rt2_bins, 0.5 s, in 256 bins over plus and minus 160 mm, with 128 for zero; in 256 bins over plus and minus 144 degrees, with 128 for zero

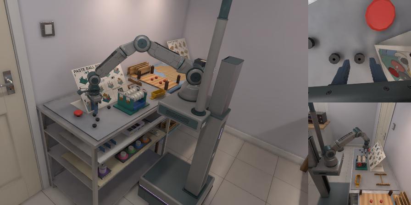R 506 434 56, 0 0 -100, 95 -30 0, 41. Base. Camera -427 1211 804, 47 -74 -48, -80 -58 12

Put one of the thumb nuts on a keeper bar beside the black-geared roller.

0 128 128 107 128 128 128 159 128 128 128
